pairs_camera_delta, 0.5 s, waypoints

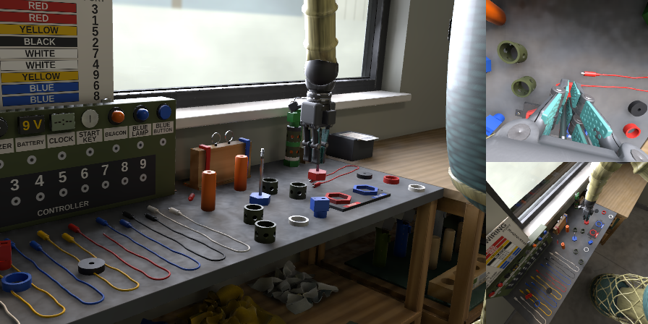R 191 -16 1462, -5 96 26, 74 -14 65, 7. Base. Camera 423, 5 -97 -24

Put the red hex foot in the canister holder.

position x=+38 y=+25 z=-98 rotation rx=-0.3 ry=+1.8 rz=+0.5 grip=-7 | base forward=+0 left=+0 turn_left=+0.0
